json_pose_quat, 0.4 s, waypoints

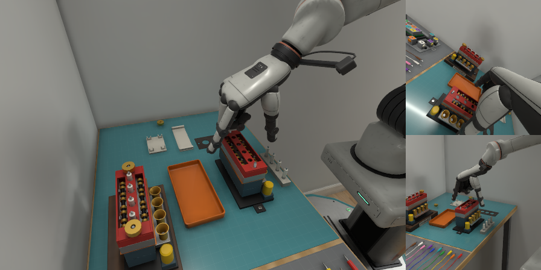R 552 45 132, 2 0 -100, 99 16 2, 97, tips 21 -15 175, 22 144 178, 9 62 110, -14 57 94, -31 56 85. Base. Camera 713 451 462, -13 -80 -59, -99 15 1
{"arm": {"position": [0.552, 0.045, 0.132], "rotation": [0.007, 0.649, 0.761, 0.009], "gripper": 0.097, "thumb": [0.021, -0.015, 0.175], "index": [0.022, 0.144, 0.178], "middle": [0.009, 0.062, 0.110], "ring": [-0.014, 0.057, 0.094], "little": [-0.031, 0.056, 0.085]}, "base": [0.000, 0.000, 0.000]}

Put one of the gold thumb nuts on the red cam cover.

{"arm": {"position": [0.551, 0.045, 0.135], "gripper": 0.096, "thumb": [0.021, -0.013, 0.176], "index": [0.021, 0.146, 0.177], "middle": [0.008, 0.062, 0.106], "ring": [-0.014, 0.058, 0.093], "little": [-0.030, 0.056, 0.085]}}
